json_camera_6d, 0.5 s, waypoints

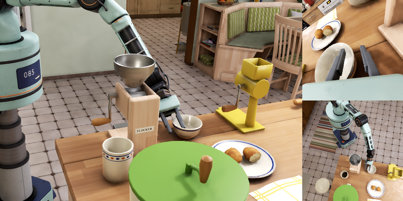R 88 103 1121, 34 77 -53, -94 29 -18, 36. Camera 609, 6 -90 -44
{"arm": {"position": [0.088, 0.103, 1.121], "rotation": [-0.012, -0.564, -0.826, -0.940, 0.287, -0.182], "gripper": 0.036}}

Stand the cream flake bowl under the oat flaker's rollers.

{"arm": {"position": [0.085, 0.099, 1.118], "rotation": [-0.026, -0.568, -0.823, -0.945, 0.281, -0.164], "gripper": 0.000}}
